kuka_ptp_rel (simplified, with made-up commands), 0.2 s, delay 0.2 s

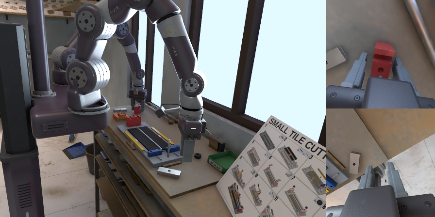R joints 46 11 37 104 1 28 -23, 291 -424 145, 0 0 -100, -39 -92 0, 28. L joints 17 44 24 88 -14 18 43, 476 330 40, 9 10 -99, 73 -69 -1, 52. Torso joints 752. Base. Camera -117 -946 497, 49 82 -30, 86 -50 6

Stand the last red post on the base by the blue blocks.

R: PTP_REL {A1 -0.06, A2 0.05, A3 -0.02, A4 -0.05, A5 -0.04, A6 0.03, A7 0.09}
L: PTP_REL {A1 -0.03, A2 -0.30, A3 -0.19, A4 0.12, A5 0.26, A6 0.39, A7 -0.25}
